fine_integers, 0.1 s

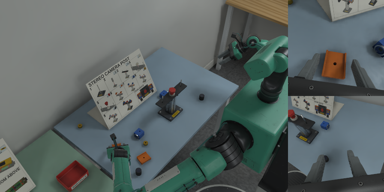R 472 -444 257, 59 45 -67, 61 -79 0, 48. L 616 285 36, 61 -46 -65, -61 -79 0, 67. Base. Camera -154 943 1444, 46 -53 -71, -75 -66 0
47211,-44435,25712,-25110,-8554,-11197,4761,61604,28525,3595,24896,-8439,11561,6735,0,0,0

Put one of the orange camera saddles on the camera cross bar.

47171,-44411,25735,-25102,-8553,-11204,4762,61973,28203,2402,24915,-8434,11567,6735,-1,1,2
